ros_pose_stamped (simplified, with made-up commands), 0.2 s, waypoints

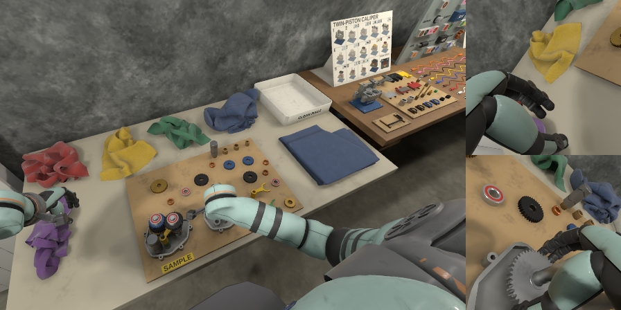R 410 -180 45, 0 0 -100, 91 -42 0, 60, tips 13 2 105, 21 75 105, 5 76 105. L 508 178 160, 0 0 -100, -96 28 0, 30, tips 13 -18 105, 20 -60 106, 6 -60 105. Base. Camera 77 -38 688, 57 -33 -75, -49 -87 2
right_pose: {position: {x: 0.4103, y: -0.1804, z: 0.0453}, orientation: {x: -0.844, y: -0.537, z: 0.001, w: 0.002}}
right_gripper: {position: 0.0603}
right_thumb: {thumb_x: 0.0126, thumb_y: 0.0024, thumb_z: 0.1046}
right_index: {index_x: 0.0206, index_y: 0.0747, index_z: 0.1052}
right_middle: {middle_x: 0.0048, middle_y: 0.0759, middle_z: 0.1054}
left_pose: {position: {x: 0.5079, y: 0.1783, z: 0.1601}, orientation: {x: 0.602, y: -0.799, z: 0.001, w: 0.000}}
left_gripper: {position: 0.0296}
left_thumb: {thumb_x: 0.0131, thumb_y: -0.0181, thumb_z: 0.1047}
left_index: {index_x: 0.0203, index_y: -0.0603, index_z: 0.1059}
left_middle: {middle_x: 0.0056, middle_y: -0.0605, middle_z: 0.1053}
base: {forward: 0.0000, left: 0.0000, turn_left: 0.000}

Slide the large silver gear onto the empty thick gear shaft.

right_pose: {position: {x: 0.4100, y: -0.1806, z: 0.0452}, orientation: {x: -0.844, y: -0.537, z: 0.002, w: 0.002}}
right_gripper: {position: 0.0648}
right_thumb: {thumb_x: 0.0126, thumb_y: 0.0004, thumb_z: 0.1046}
right_index: {index_x: 0.0206, index_y: 0.0780, index_z: 0.1052}
right_middle: {middle_x: 0.0048, middle_y: 0.0777, middle_z: 0.1054}
left_pose: {position: {x: 0.5079, y: 0.1781, z: 0.1603}, orientation: {x: 0.602, y: -0.799, z: 0.001, w: 0.000}}
left_gripper: {position: 0.0297}
left_thumb: {thumb_x: 0.0130, thumb_y: -0.0182, thumb_z: 0.1047}
left_index: {index_x: 0.0202, index_y: -0.0603, index_z: 0.1058}
base: {forward: 0.0002, left: -0.0001, turn_left: 0.000}
